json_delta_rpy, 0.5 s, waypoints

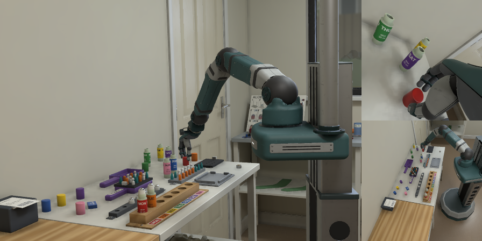R 426 -614 41, 4 -6 -100, 49 -87 7, 37, tips 15 20 124, 21 73 126, 4 73 125. Base. Camera 245 1611 487, 9 -99 -12, -100 -8 -4

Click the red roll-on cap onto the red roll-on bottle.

{"arm": {"position": {"x": -0.9, "y": 0.1, "z": -8.2}, "rotation": {"roll": -0.1, "pitch": 0.0, "yaw": -0.1}, "grip": 0.31, "thumb": {"thumb_x": 1.0, "thumb_y": 5.0, "thumb_z": 0.0}, "index": {"index_x": 0.0, "index_y": -6.0, "index_z": 0.0}, "middle": {"middle_x": 0.0, "middle_y": -5.0, "middle_z": 0.0}}}
